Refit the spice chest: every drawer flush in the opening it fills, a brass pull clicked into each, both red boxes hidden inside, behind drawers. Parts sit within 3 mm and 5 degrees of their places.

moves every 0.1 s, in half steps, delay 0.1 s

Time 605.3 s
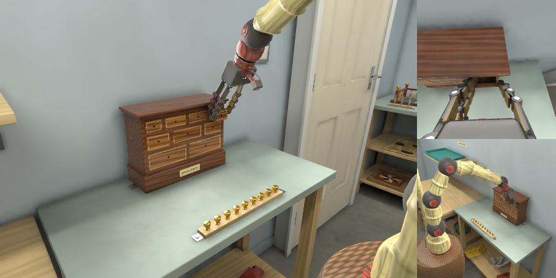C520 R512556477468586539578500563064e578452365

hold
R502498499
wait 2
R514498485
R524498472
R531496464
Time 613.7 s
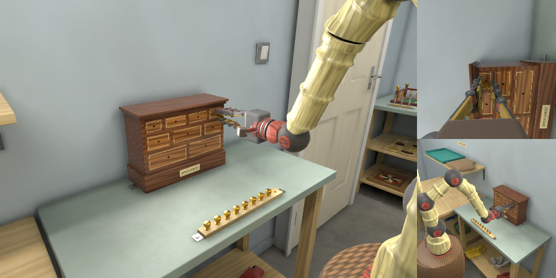C520 R513560474436500577500600500016e579470371

R498496507503498508500
R496496508
R495496506
R495494506
R496496508
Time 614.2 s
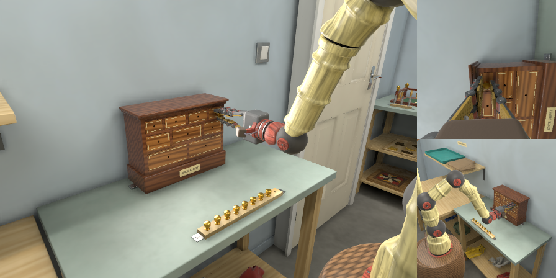C520 R512560476436496576496600502016e577471374

R494496509
R496498508
hold
hold
R498496504500500500514
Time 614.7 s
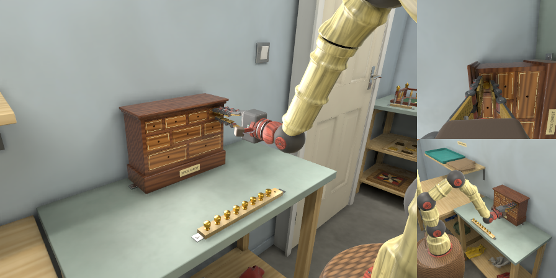C520 R511560477435497576497600501016e577472375

R500496503
hold
hold
hold
hold
hold
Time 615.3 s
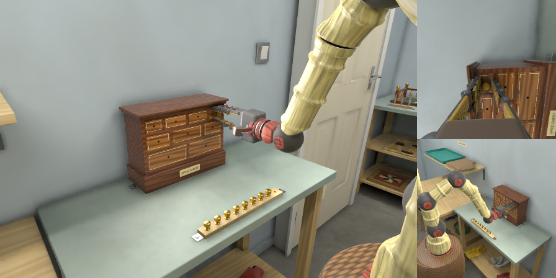C520 R510560478435497576497600501030e577472375

R505496496
R505496496
R507496492
R517498482
R526500471498502497500
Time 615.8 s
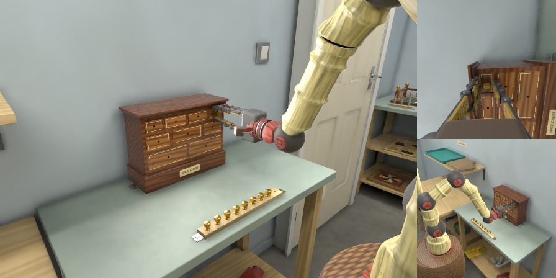C520 R511560478435497576497600501030e577472375

R534504462485510484500
R538506457470516470500
R542512446460520463500
R549522438456520461500
R550530433454516462500
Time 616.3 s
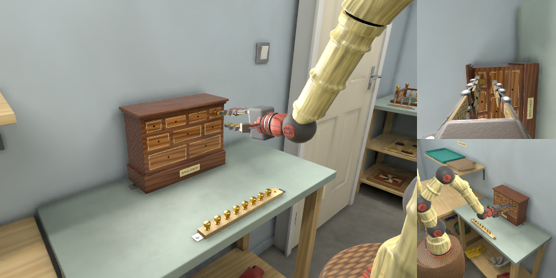C520 R519562468444520581513598484030e583462358

R553536430452510463500
R552540426452504466500
R551540427453500468500
R536528448466498475500
R521516472479498486500
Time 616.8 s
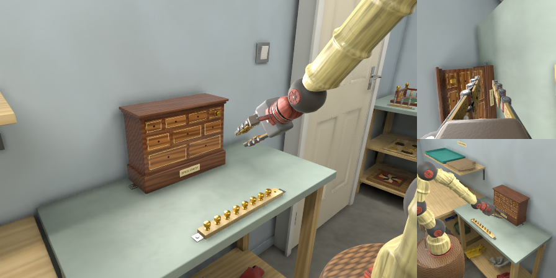C520 R531571451464564567539576448030e592453338

R512510486487498492500
R512506489491500494500
R513506488491500494500
R515504486491498494500
R512504486491498494500
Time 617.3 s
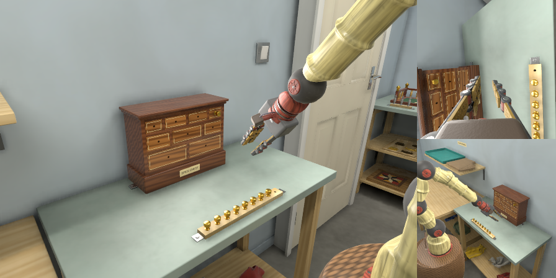C520 R535575445469576558545565439030e593452337

R513508488491500494500
R513510488491500494500
R512510483490498493500
R519522468478496487500
R531538452463496478500
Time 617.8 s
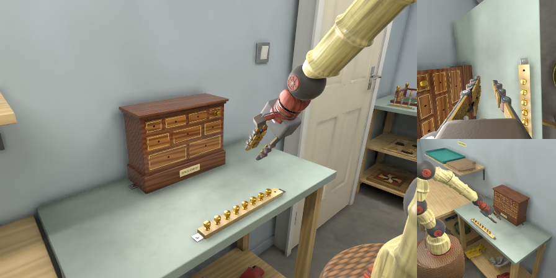C520 R537577442473582551550557435030e593452337

R536546448452494473500
R534548455448494471500
R525548464448494471500
R518546474450492473500
R511538484464494482500
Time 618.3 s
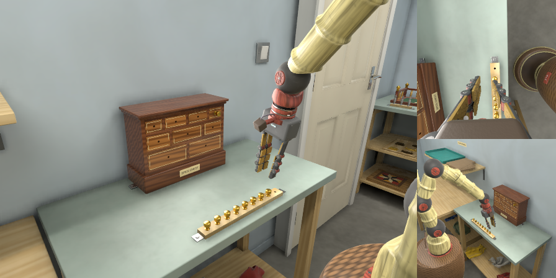C520 R544589431492598516562517423030e586452350

R507526492
R505510494
R505500496
hold
hold
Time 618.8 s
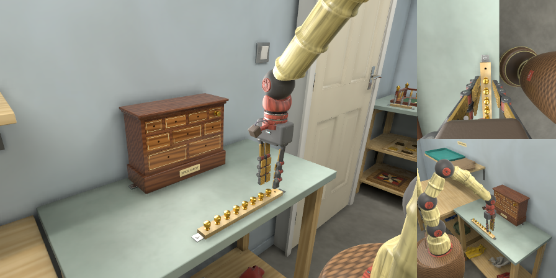C520 R546595429500600500564500423030e581454360

hold
Re484478529
hold
hold
R500514500
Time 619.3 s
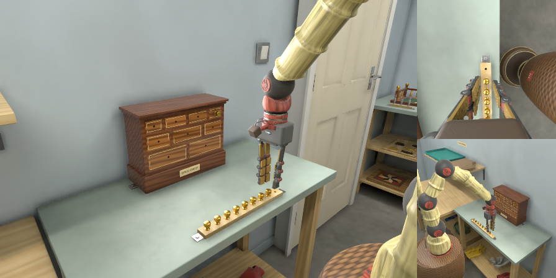C520 R546595429500600500564500423030e581454361

R499528498500502500500
R499532498
R502522499500500500478
R504514499
R504508499
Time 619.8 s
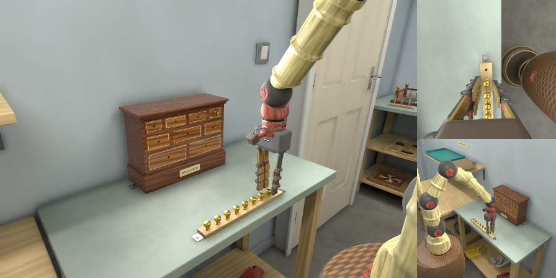C520 R545601429500600500564500423030e579456365

hold
R502498499
hold
hold
hold
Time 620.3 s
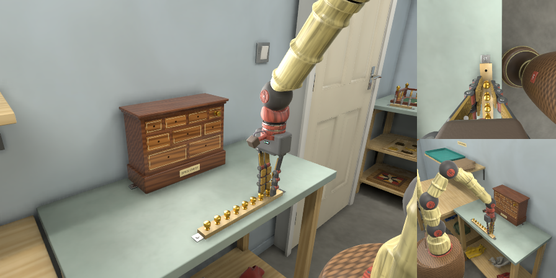C520 R545603429500600500564500423017e578456366

hold
hold
R502484499
R500470500504502502500
R496452505520504510500
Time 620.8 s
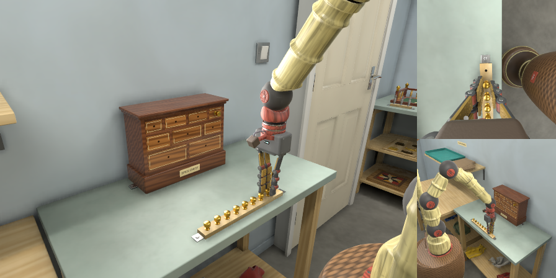C520 R545602429500600500564500423016e578456365

R492444513537506520500
R486440521548506527500
R478444531550504527500
R469450546549504528500
R461454554547504530500
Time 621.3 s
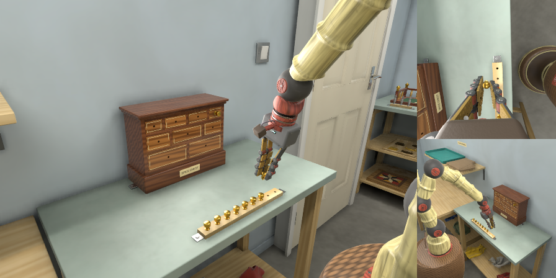C520 R543591433487596525559528424016e588452346

R457456560547504530500
R456460561547504530500e496508508
R451462564548502531500e481510532
R446466565548500534500
R449472566546498535500
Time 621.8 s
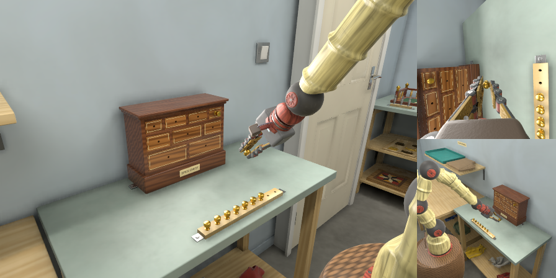C520 R531579449465568564542573446015e589453343

R449474566546494535500
R452478563545488536500
R454482559544484539500
R457486552543482540500
R462490543539482538500
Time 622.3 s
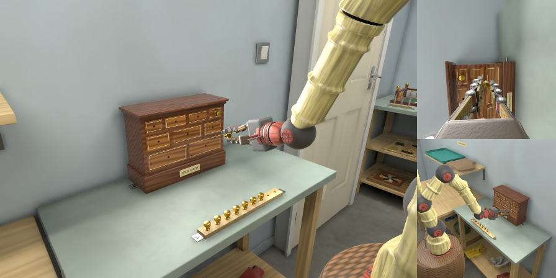C520 R518573465445526579517597481015e579464363

R474496529526488525500
R488498517
R494496509
R498496504
hold
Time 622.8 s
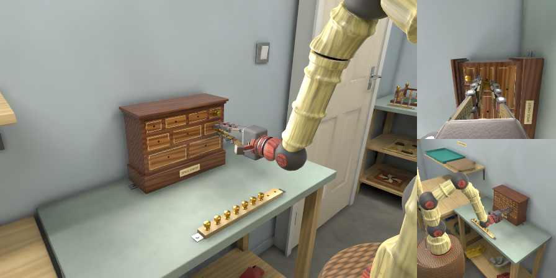C520 R511572472436500577500600500015e574476379

R501500502
hold
hold
hold
R501498502501500502500
R499500506501498504500
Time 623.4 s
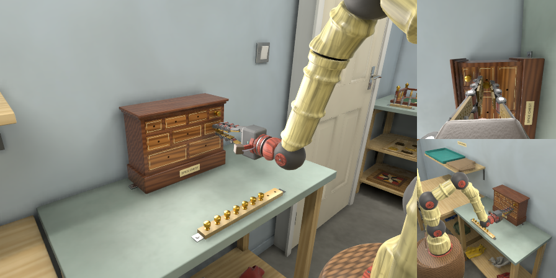C520 R511572472436500577500600500015e574476380

R499502508502498506500
R497500510
R496496508
R496494508
R496496508
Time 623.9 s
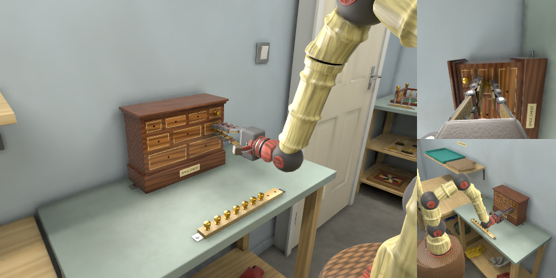C520 R510573474435498576498600501015e572478382

R496498508
R495496506
hold
hold
R500498503498500501514
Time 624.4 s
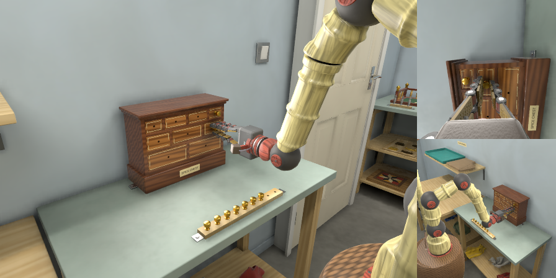C520 R509573475435498576498600501015e572479383

hold
hold
R501498502
hold
hold
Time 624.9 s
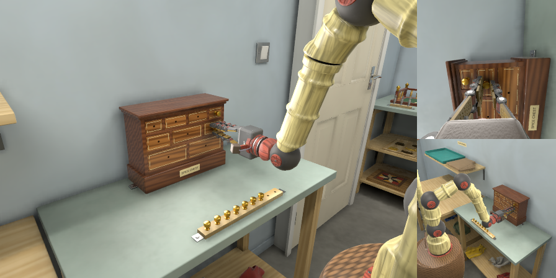C520 R508573476435498576497600500019e572479383

hold
hold
R505496496
R508496494
R517496482
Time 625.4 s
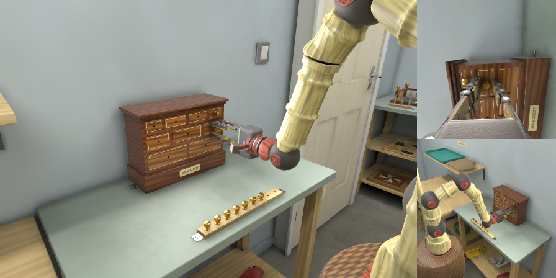C520 R508573476435498576497600500030e572478383

R526498471499502498500
R533500460486508485500
R536504455470514470500
R539502446460518463500
R542510436455518464500
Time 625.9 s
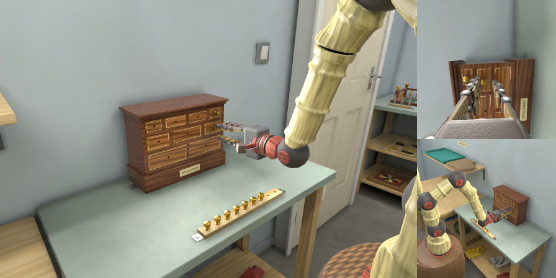C520 R514573469440511579507599491030e576471373

R543514428454514465500
R545518424452508466500
R546518421452502466500
R545520419452498466500
R543522420452496466500
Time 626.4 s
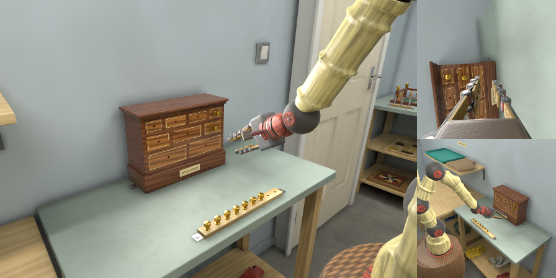C520 R525578451458557571533582453030e587455347

R540526423450494467500e516486471
R537528430450494467500e504494492
R535530434450494467500
R532532443450494467500
R527534452449494468500
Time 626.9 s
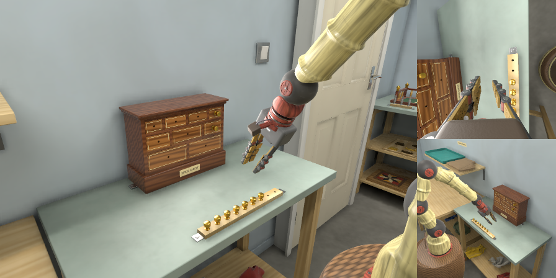C520 R535585432477589538554545429030e591452340

R519538466450494470500
R513538478454494472500
R509532488468496481500
R505522496
R505508496
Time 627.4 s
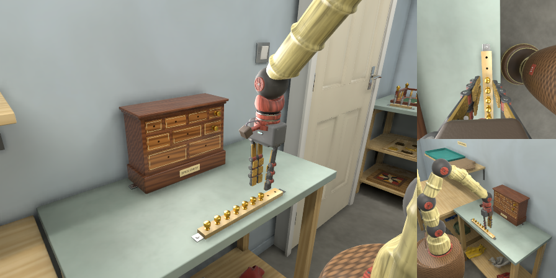C520 R539594424500600501564501423030e580454358

hold
R502498499
hold
hold
hold
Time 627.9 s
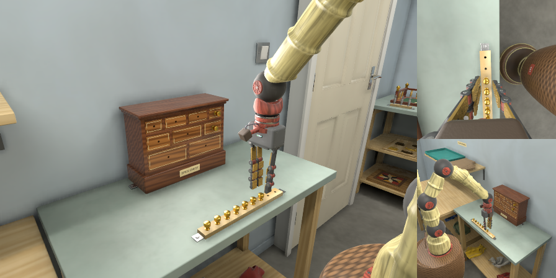C520 R539596424500600500564500423030e579454359

R503510500
R503524500
R502530499
R502522499500500500478
R502512499
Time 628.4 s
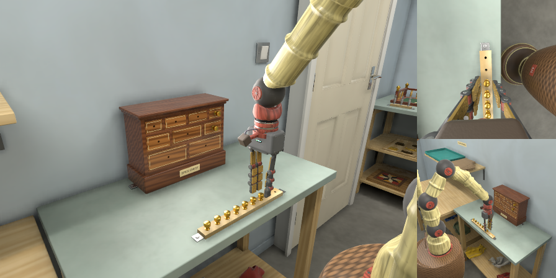C520 R539600424500600499564500423030e577456362

R503506500
R502502499
hold
hold
hold
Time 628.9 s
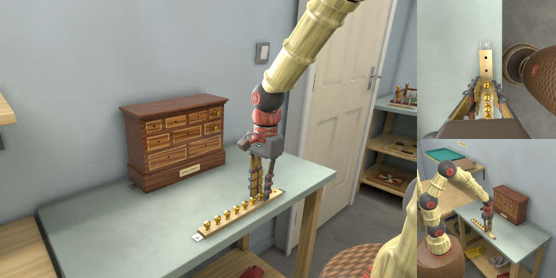C520 R539603424500600500564500423020e576456363

hold
hold
hold
R503484500
R503470500504500502500
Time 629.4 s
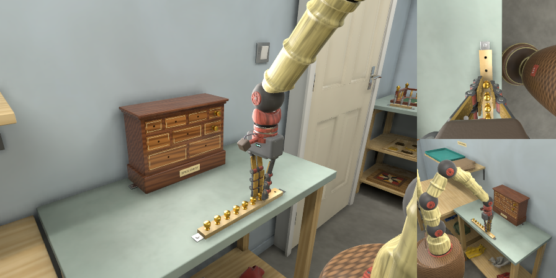C520 R539603424500600500564500423015e576456363

R499456506520502513500
R492450513537504522500
R484450522546504528500
R477458532547504530500
R468470544546504531500
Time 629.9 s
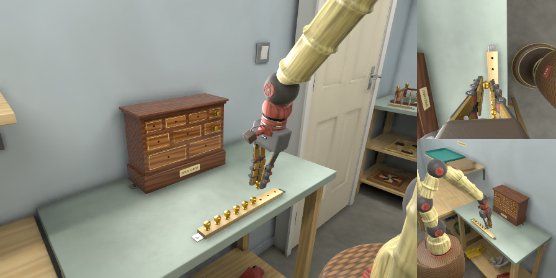C520 R537594426490598516562519423015e585452349

R462476553547502532500
R456482558547502532500
R454486562547502532500
R451490564548502534500
R449492566546500535500
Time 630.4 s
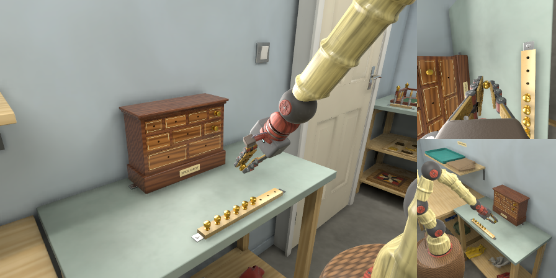C520 R527588440465575556547566441015e587455345

R450496567546498535500
R450498567546496535500
R452502563545492536500
R454500559543490538500
R458498551543488538500
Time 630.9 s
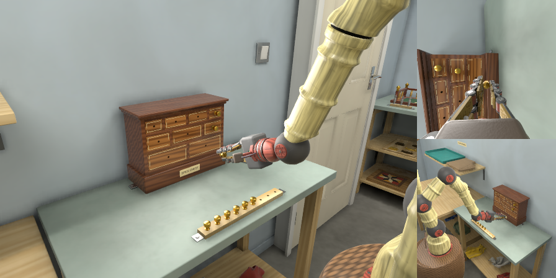C520 R513587457446535577523594473015e575468364

R465498544540488537500
R477500530526490525500
R488500517511496512500
R494496509
hold
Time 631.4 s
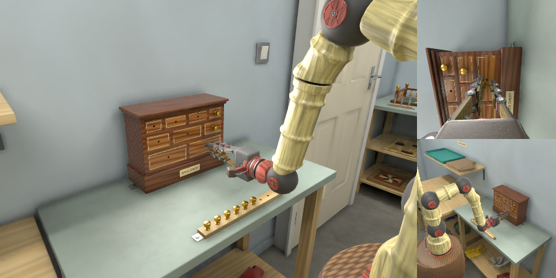C520 R505587466436500576500600500015e567487383

R500498503
hold
R501498502
hold
hold
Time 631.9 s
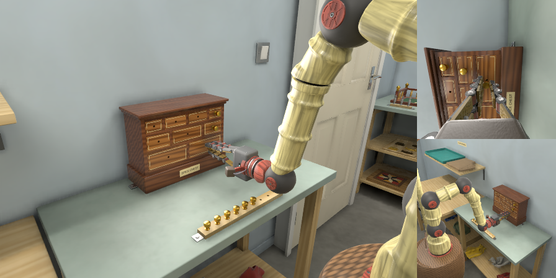C520 R505587467436500577500600500015e567488384

hold
R501498502501500502500
R499500506504500505500
R499500508505500506500
R496500508
R496496508
R495496506
